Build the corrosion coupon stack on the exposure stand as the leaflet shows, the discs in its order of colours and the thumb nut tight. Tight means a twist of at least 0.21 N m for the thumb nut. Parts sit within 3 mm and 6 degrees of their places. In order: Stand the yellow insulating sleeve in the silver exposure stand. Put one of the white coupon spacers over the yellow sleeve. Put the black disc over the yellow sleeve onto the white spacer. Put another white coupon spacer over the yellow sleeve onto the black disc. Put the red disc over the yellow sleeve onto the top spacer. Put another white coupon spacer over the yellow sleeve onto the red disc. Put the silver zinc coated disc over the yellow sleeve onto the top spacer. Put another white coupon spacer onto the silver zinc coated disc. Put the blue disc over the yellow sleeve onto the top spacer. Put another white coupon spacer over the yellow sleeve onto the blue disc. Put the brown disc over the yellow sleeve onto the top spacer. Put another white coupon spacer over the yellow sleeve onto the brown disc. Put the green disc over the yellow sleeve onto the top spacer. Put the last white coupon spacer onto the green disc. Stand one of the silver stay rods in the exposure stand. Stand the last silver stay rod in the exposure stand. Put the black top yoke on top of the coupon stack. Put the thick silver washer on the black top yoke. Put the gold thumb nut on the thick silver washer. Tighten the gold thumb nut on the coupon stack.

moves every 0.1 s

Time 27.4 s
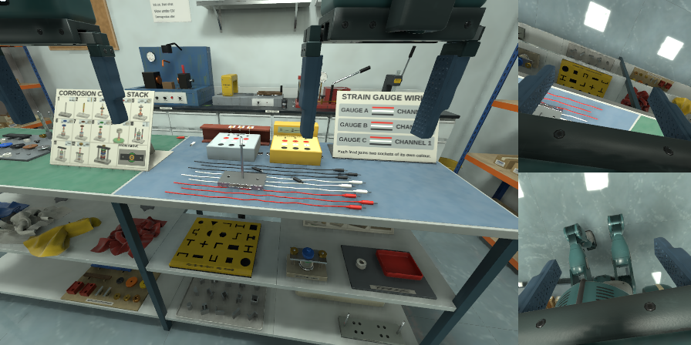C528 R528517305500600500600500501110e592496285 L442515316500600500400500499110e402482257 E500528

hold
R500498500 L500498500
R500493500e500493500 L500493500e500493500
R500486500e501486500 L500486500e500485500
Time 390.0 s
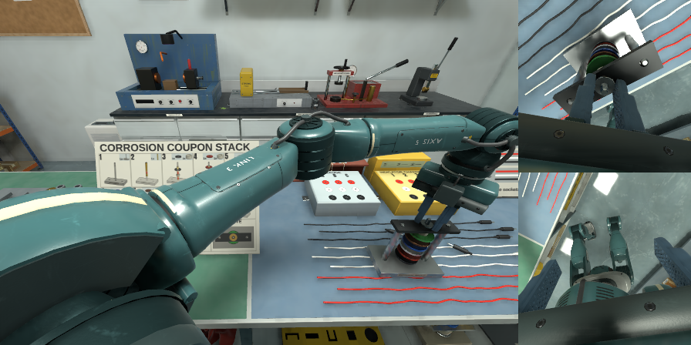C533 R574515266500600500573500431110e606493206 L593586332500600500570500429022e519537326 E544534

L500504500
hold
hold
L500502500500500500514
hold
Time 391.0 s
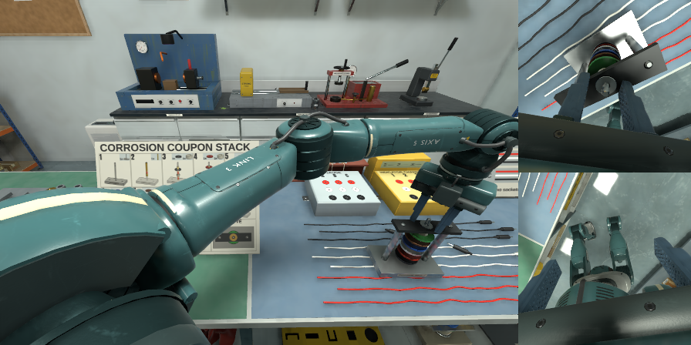C533 R574515266500600500573499431110e606493206 L593586332500600500570500429036e519538327 E544534

L500484499
L498472502501500499500
L494465507502501498508
L485466516505502495500
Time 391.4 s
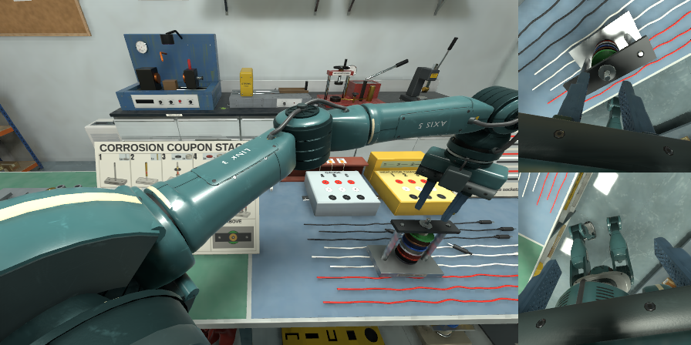C533 R574515266500600500573500431110e606493206 L592575333502600502569500428036e517532327 E544534

L475471525506504493500
L467482532504507495500
L462492535502509497500
L461498535501510499500
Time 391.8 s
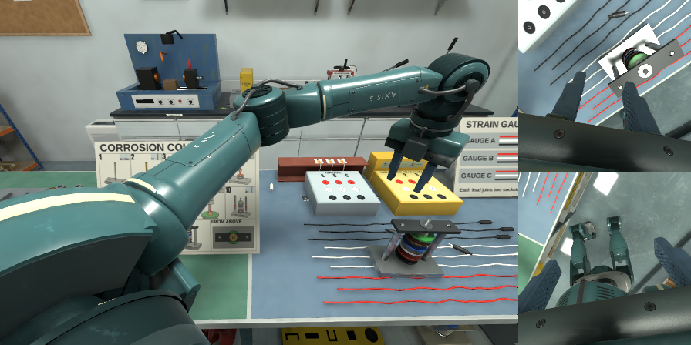C533 R574515266500600500573500431110e606493206 L578567346510599508562500422044e499529340 E544534

L460500535500511500500
L460500535500511500500
L460500535500511499500
L460500535500511499500
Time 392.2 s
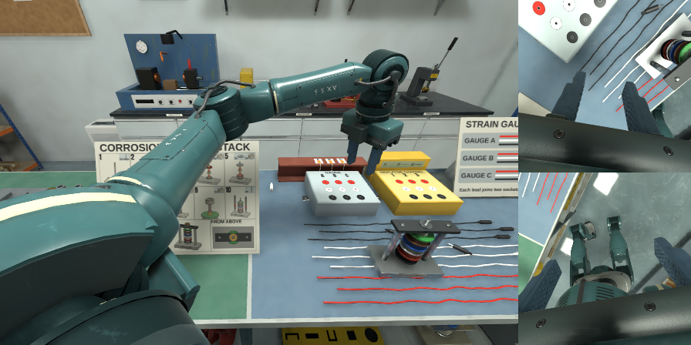C533 R574515266500600500573500431110e606493206 L560567361513599507548500412044e481531347 E544534

L460500535500510500500
L460500535500510500500
L460500535500511499500
L459500534500510499500
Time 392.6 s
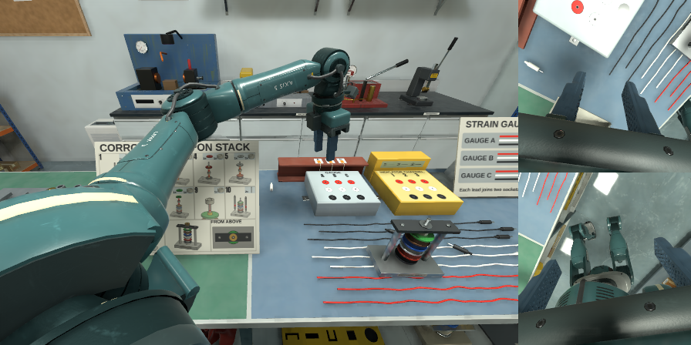C533 R574515266500600500573500431110e606493206 L542567377515599505533500406044e466533349 E544534

L459501533500509500500
L457501531500507500500
L456501529500505499500
L454502526
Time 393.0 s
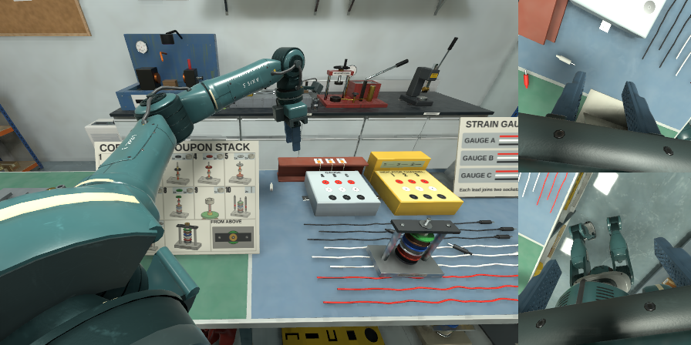C533 R574515266500600500573500431110e606493206 L523567391517599504522500403044e454535349 E544534

L452503523501500499500
L451504520501498499500
L449504517500495499500
L448504514500492499500
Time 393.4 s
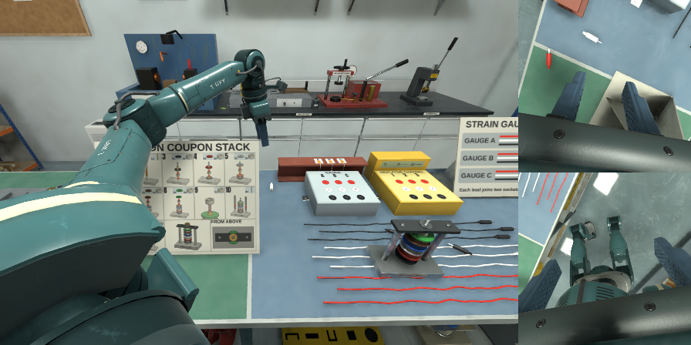C533 R574515266500600500573500431110e606493206 L501569400519598505525500403044e440537346 E544534

L448505510501490499500
L448506507501488499500
L447506505500487499500
L447506504500486499500
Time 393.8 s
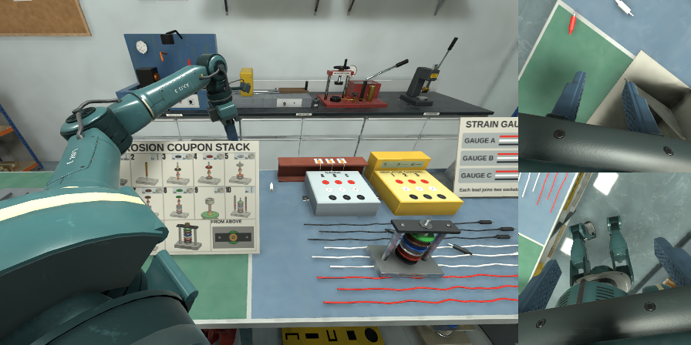C533 R574515266500600500573500431110e606493206 L477571403519598509542500409044e425539339 E544534

L447506503501485499500
L446506502501484499500
L446506501500485500500
L446506501499489501500
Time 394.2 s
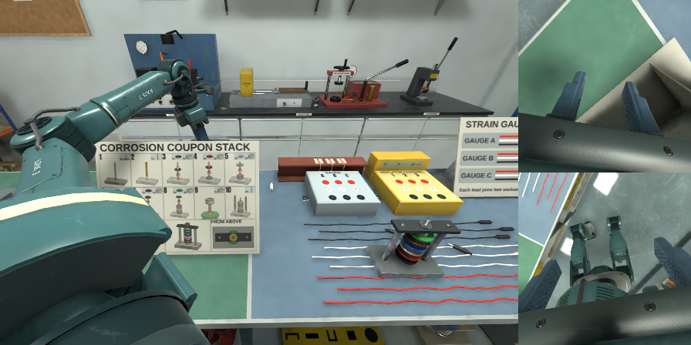C533 R574515266500600500573500431110e606493206 L454574404518597514562500421044e413540331 E544534

L446506500498493503500
L445506498496497506500
L445505496494502507500
L445505495493505508500
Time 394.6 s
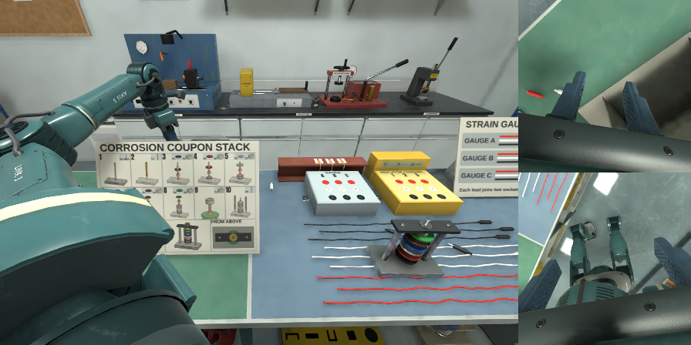C533 R574515266500600500573500431110e606493206 L429577403511599509566500424044e408540327 E544534

L445504495493506508500
L448504496495505507500
L453504497497503505500
L464503497498502503500
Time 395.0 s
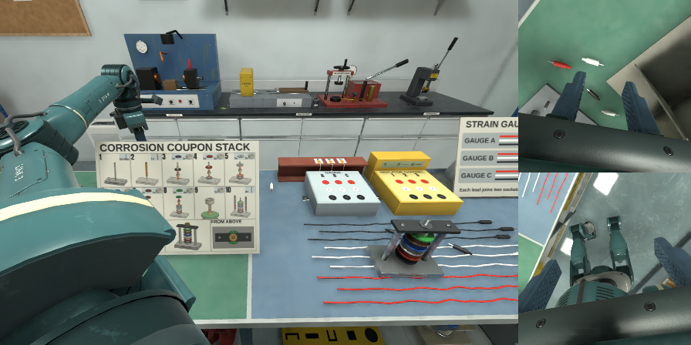C533 R574515266500600500573500431110e606493206 L406579401502600501560500420044e409540327 E544534

L476503498
L488502500
hold
hold
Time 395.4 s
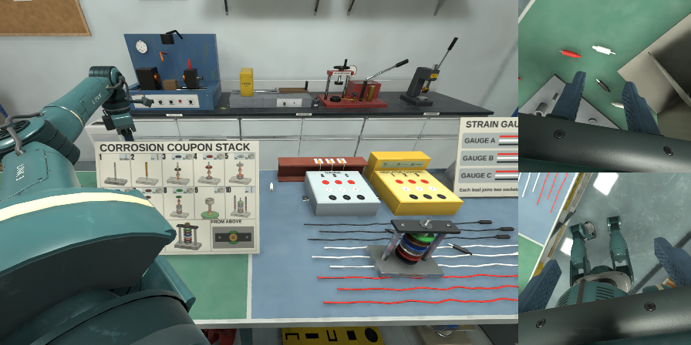C533 R574515266500600500573500431110e606493206 L399580400500600500559500419044e409540327 E544534

hold
B499501500
B497503500
B494506500
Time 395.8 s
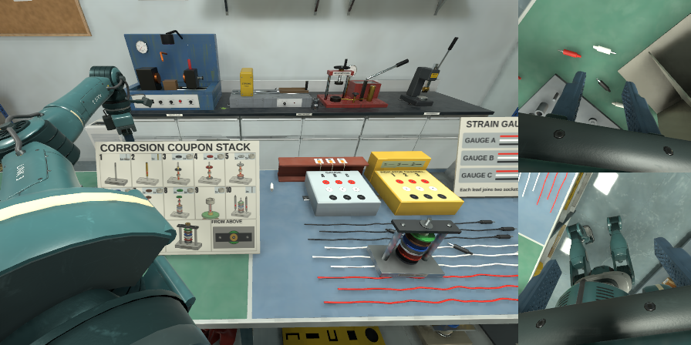C533 R574515266500600500573500431110e606493206 L399579400500600500559500420044e409540327 E544534

B489511500
B484516500
B479521500
B476525500
